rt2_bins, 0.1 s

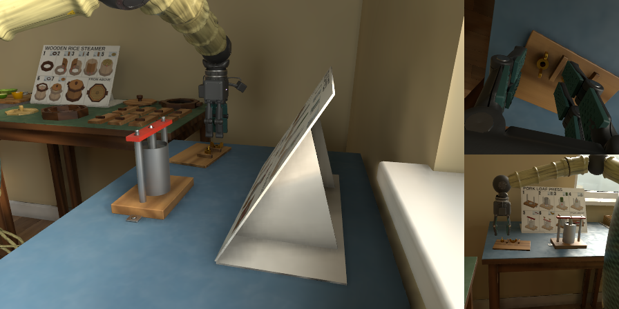R 644 361 68, 0 0 -100, -15 -99 0, 48. Base. Camera 739 -647 329, -5 95 -32, 100 5 0

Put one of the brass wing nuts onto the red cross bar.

0 128 128 122 128 128 128 187 128 128 128
